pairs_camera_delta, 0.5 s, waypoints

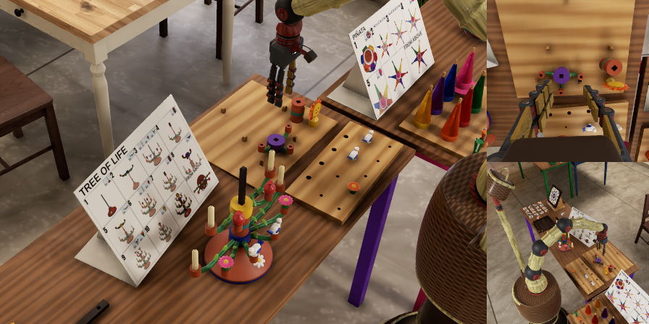R 112 -198 1937, -4 72 69, 61 -53 59, 56. Base. Camera 1387, 4 -72 -69

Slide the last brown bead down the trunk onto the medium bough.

position x=+57 y=-43 z=+114 rotation rx=+0.5 ry=+0.4 rz=+0.3 grip=-1 | base forward=+0 left=+0 turn_left=+0.0
